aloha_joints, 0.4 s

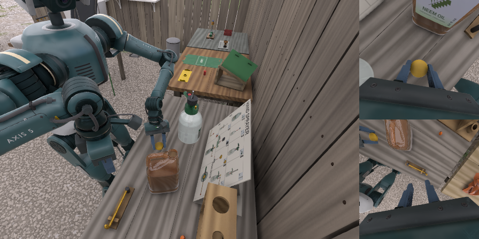R joints 105 76 -88 119 102 -103 5, 360 -333 338, -1 0 -100, 64 -77 -1, 31. L joints 66 22 -102 106 -131 56 -145, 382 -35 60, 20 -36 -91, -86 -51 2, 40. Torso joints 436. Base. Camera 594 -553 746, -16 72 -68, 97 25 3
[1.145, 0.393, -1.773, 1.844, -2.292, 0.981, -2.527, 0.36, 1.830, 1.326, -1.529, 2.081, 1.782, -1.799, 0.086, 0.28, 0.436, 0.000, 0.000, 0.000]

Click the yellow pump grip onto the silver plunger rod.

[1.346, 0.474, -1.633, 2.004, -2.063, 1.158, -2.474, 0.01, 1.830, 1.326, -1.529, 2.081, 1.782, -1.798, 0.085, 0.28, 0.436, 0.000, 0.000, 0.000]
